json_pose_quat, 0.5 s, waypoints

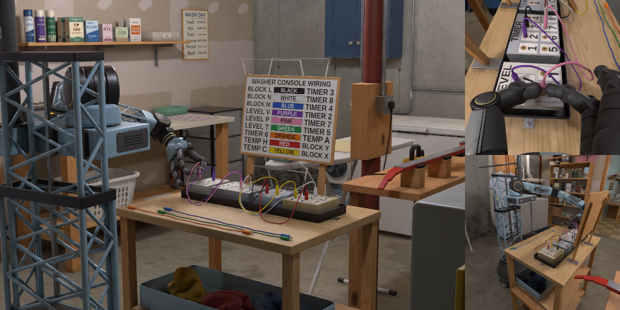R 760 118 96, -10 -79 -61, -99 13 -1, 4, tips 0 -14 158, 30 94 177, 0 13 162, -30 94 177. Base. Camera -1437 -1426 607, 83 53 -16, 53 -85 -1
{"arm": {"position": [0.760, 0.118, 0.096], "rotation": [0.330, 0.589, -0.675, 0.297], "gripper": 0.004, "thumb": [0.000, -0.014, 0.158], "index": [0.030, 0.094, 0.177], "middle": [0.000, 0.013, 0.162], "ring": [-0.030, 0.094, 0.177]}, "base": [0.000, 0.000, 0.000]}

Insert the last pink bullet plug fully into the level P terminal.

{"arm": {"position": [0.760, 0.118, 0.087], "rotation": [0.330, 0.590, -0.675, 0.297], "gripper": 0.000, "thumb": [0.000, -0.002, 0.152], "index": [0.030, 0.093, 0.177], "middle": [0.000, -0.006, 0.149]}, "base": [0.000, 0.000, -0.001]}
